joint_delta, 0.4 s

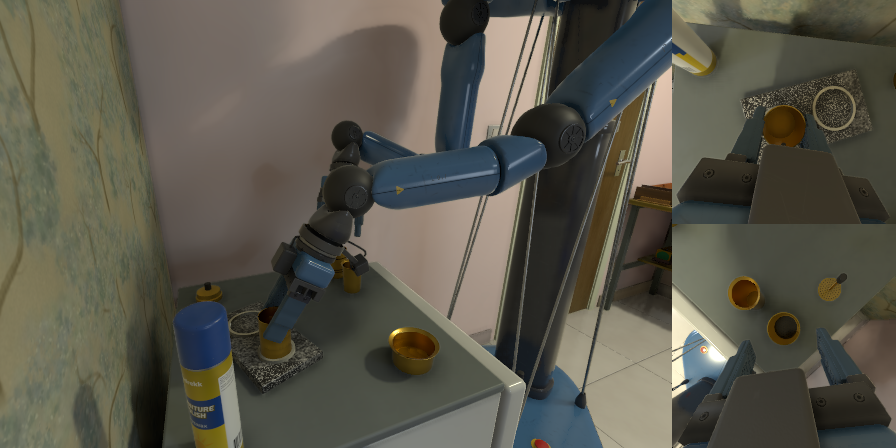R joints 18 -6 120 20 -99 -49, 443 -252 105, 32 25 -91, 61 -79 0, 78. L joints -26 41 43 -3 -52 5, 708 -78 67, 49 -20 -85, -38 -93 0, 46. Torso joints 654. Base. Camera 897 313 361, -59 -74 -32, -78 62 -1

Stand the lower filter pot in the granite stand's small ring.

R500500499500500500500 L501500499504502494520 B500500500
